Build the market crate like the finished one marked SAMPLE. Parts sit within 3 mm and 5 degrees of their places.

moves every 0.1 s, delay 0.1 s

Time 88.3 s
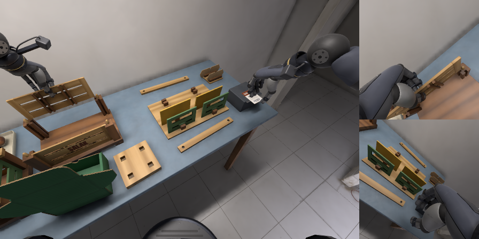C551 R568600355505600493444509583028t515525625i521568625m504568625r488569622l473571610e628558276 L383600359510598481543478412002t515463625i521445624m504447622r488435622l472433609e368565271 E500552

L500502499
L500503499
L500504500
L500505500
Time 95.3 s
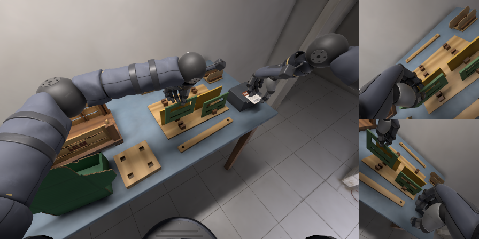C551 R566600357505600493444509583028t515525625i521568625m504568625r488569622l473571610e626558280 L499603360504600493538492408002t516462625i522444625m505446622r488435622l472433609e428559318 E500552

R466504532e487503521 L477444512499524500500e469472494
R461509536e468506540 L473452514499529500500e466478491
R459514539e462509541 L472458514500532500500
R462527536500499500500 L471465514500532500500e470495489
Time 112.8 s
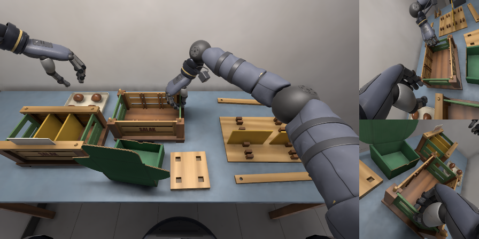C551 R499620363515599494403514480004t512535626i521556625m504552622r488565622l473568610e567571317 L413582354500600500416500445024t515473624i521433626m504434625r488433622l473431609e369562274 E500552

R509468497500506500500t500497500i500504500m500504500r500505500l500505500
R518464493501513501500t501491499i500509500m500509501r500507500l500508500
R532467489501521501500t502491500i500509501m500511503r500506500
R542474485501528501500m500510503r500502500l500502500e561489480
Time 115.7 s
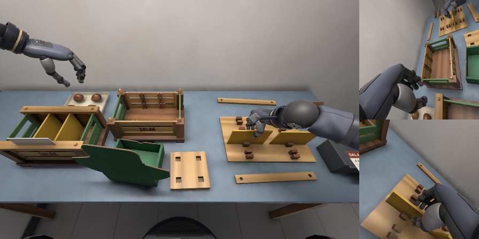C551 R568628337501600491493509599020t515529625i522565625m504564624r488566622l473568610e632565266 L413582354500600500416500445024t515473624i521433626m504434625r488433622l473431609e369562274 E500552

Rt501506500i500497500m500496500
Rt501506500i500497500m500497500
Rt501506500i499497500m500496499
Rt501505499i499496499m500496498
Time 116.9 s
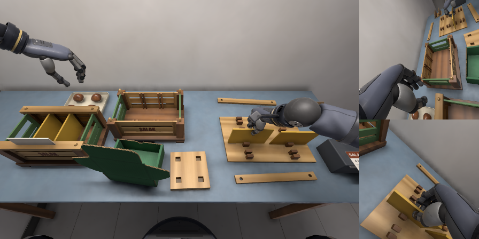C551 R568624337501600491493509599002t516538625i522556624m505554622r488566622l473568610e632564265 L413582354500600500416500445024t515473624i521433626m504434625r488433622l473431609e369562274 E500552

R499457500t499510497i499495498
R494448502500497500500
R485443504500493500500e496486514
R473446508500487500500e489486527
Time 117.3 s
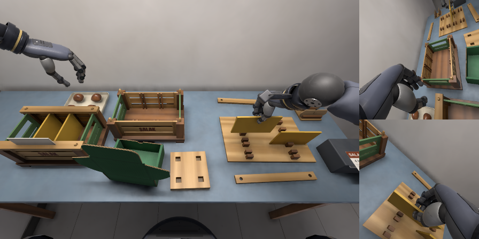C551 R565603338501600492488508599002t515539625i521556624m505554622r488566622l473568610e632559268 L413582354500600500416500445024t515473624i521433626m504434625r488433622l473431609e369562274 E500552

R462453511499481500500e483488537
R451465514499476500500e477492544
R445475516500473500500
R442484517500472500500
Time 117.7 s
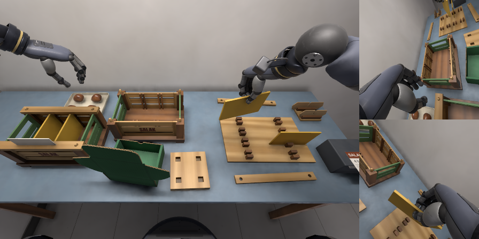C551 R545586343504600492456509589002t515539625i521556624m505554622r488566622l473568610e622555286 L413582354500600500416500445024t515473624i521433626m504434625r488433622l473431609e369562274 E500552

R440490518500471500500
R439497518500470501500
R439501518501470501500
R439505517501471500500e450502535
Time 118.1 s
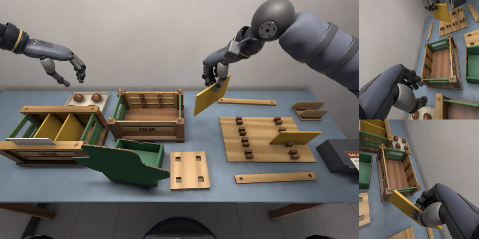C551 R519584351507600494421509561002t515539625i521556624m505554622r488566622l473568610e603556305 L413582354500600500416500445024t515473624i521433626m504434625r488433622l473431609e369562274 E500552

R440507517500471500500e446503531
R440508517500471501500e442505527
R441510517501471501500e439504522
R446511516501473500500
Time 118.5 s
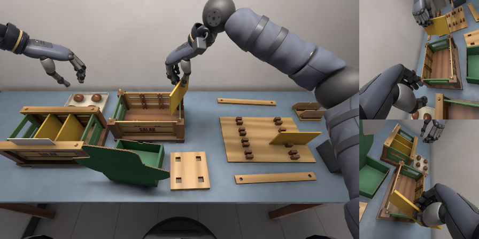C551 R493587359509600498403509521002t515539625i521556624m505554622r488566622l473568610e577557317 L413582354500600500416500445024t515473624i521433626m504434625r488433622l473431609e369562274 E500552

R452509514501476500500
R465507510501482501500
R479504506501489501500
R492502503
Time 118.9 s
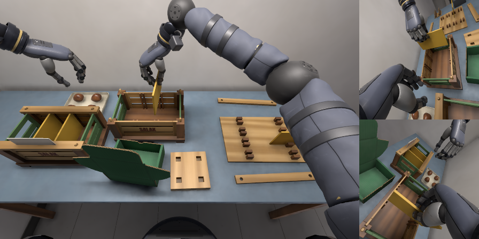C551 R477591363509600500401509494002t515539625i521556624m505554622r488566622l473568610e557557320 L413582354500600500416500445024t515473624i521433626m504434625r488433622l473431609e369562274 E500552

R499500501500499500500
hold
hold
R499505500499499497500
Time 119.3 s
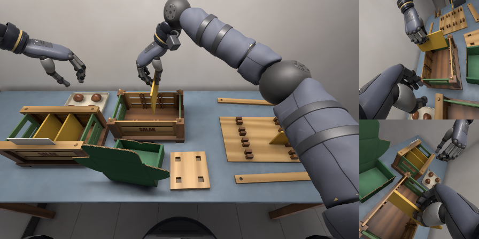C551 R476591364509600500401509493002t515538625i521556624m505554622r488566622l473568610e555557320 L413582354500600500416500445024t515473624i521433626m504434625r488433622l473431609e369562274 E500552

R500510500497498494500
R500514500498498495500
R500514500
R501510500
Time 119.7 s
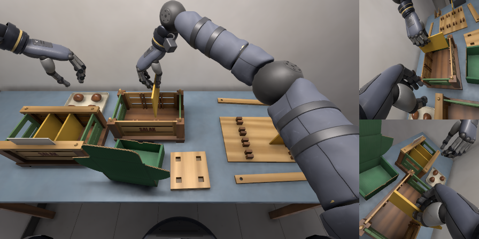C551 R476596364515599498402515490002t515538625i521556624m505554622r488566622l473568610e551558320 L413582354500600500416500445024t515473624i521433626m504434625r488433622l473431609e369562274 E500552

R501504500500500500500 L501499500
R501503500
R500503500
R500504500
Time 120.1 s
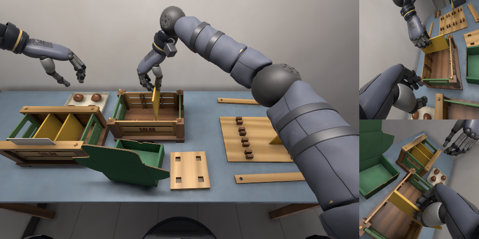C551 R476598364515599498402515490002t515538625i521556624m505554622r488566622l473568610e551559320 L413582354500600500416500445024t515473624i521433626m504434625r488433622l473431609e369562274 E500552

R500505500
R500504500
hold
hold
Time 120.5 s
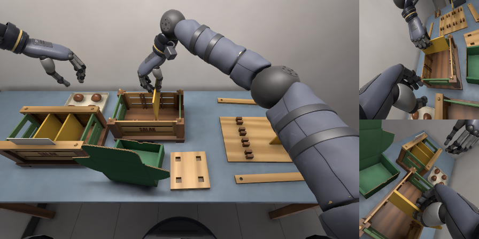C551 R476600364515599498402515490002t515538625i521556624m505554622r488566622l473568610e551560320 L413582354500600500416500445024t515473624i521433626m504434625r488433622l473431609e369562274 E500552

hold
R500510500
R500522500
R500532500e502513498
R500536500
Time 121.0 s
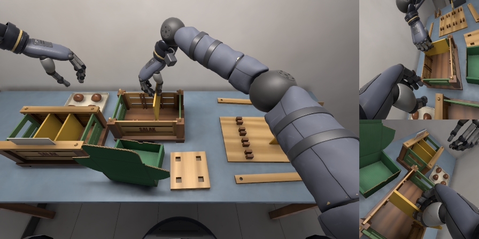C551 R476608364515599498402515490002t515538625i521556624m505554622r488566622l473568610e551564319 L413582354500600500416500445024t515473624i521433626m504434625r488433622l473431609e369562274 E500552

R501536500
R501533500
R500524500
R500516499
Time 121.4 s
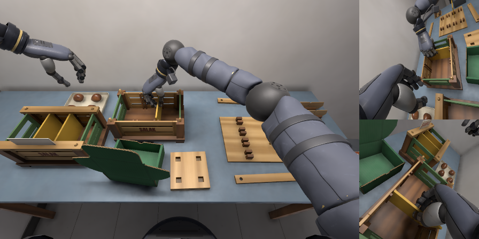C551 R476622364515599498402515490002t515538625i521556624m505554622r488566622l473568610e550571318 L413582354500600500416500445024t515473624i521433626m504434625r488433622l473431609e369562274 E500552

R500507500
R500502500
hold
hold
Rt499501500i500498500m500498500
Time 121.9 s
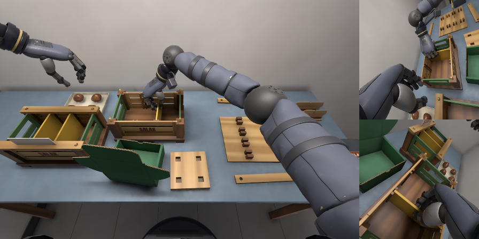C551 R476624364515599498402515490001t515538625i521556624m505554622r488566622l473568610e550572318 L413582355500600500416500445024t515473624i521433626m504434625r488433622l473431609e369562274 E500552

R501499500t500501500i500500501m500499500
R500490500t500499500i500502500m500502500r500502500l500502500
R500479500t500498500i500503500m500503500r500503500l500503500
R503467500500501500500t500497500i500504500m500504500r500505500l500505500
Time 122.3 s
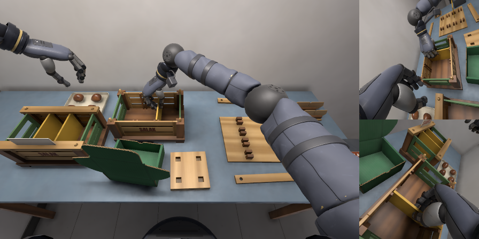C551 R476620364515599498402515490006t515536625i521558624m505556622r488567622l473569610e551570318 L413582354500600500416500445024t515473624i521433626m504434625r488433622l473431609e369562273 E500552

R509460498500503500500t500490499i500509500m500509501r500507500l500508500e515479504
R525459495500509501500t500490499i500509501m500510502l500505500
R542463492500514501500i500506501r500501500l500501500
R554471490500517501500m499504502r500496500l500496500
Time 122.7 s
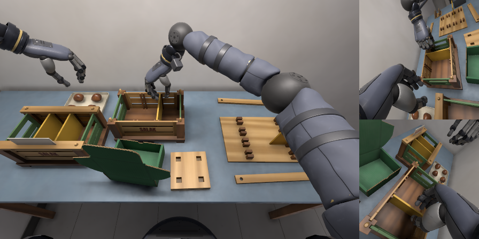C551 R487603362514599497401514502025t515526624i521567625m505566624r488574622l472576610e566563319 L413582355500600500416501445024t515473624i521433626m504434625r488433622l473431609e370562274 E500552

R558479488500519501500i500501500l500495500
R559485488500520501500e563496480
R559488488500520500500m500501500e560494475
R560491488500520500500e556494471
